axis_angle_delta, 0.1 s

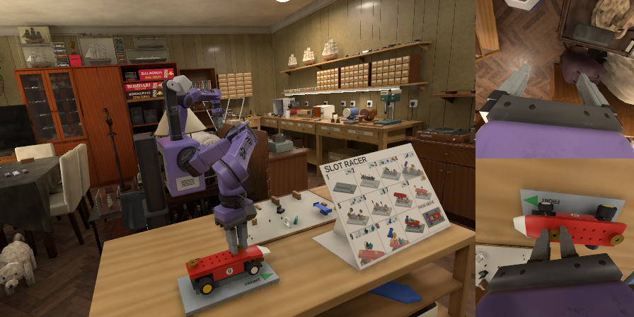R 46 -763 100, 0 0 -100, -97 -25 0, 22. L 417 404 288, 0 0 -100, 0 100 0, 94. Base. Camera -164 -1340 492, 36 90 -24, 91 -39 -9

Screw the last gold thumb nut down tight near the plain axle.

right position: 0.0 0.0 0.0; rotation: 0.11 -0.07 0.99 0.1; gripper: 3.7
left position: 0.0 0.0 0.0
base: 0.0 0.0 0.0
